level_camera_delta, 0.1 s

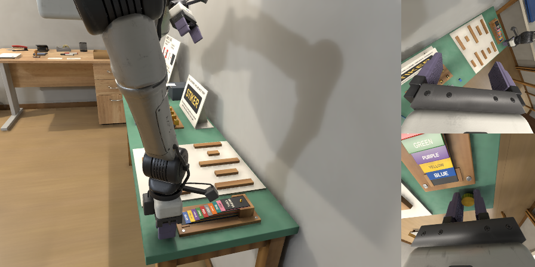R -53 460 467, 0 100 0, 29 0 -96, 24. L -29 94 1048, 45 74 -50, -44 -30 -84, 94. Base. Camera 465, 3 42 91, 100 -6 0

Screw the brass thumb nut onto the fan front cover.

R506470502500500500491 L500500500 B500500500
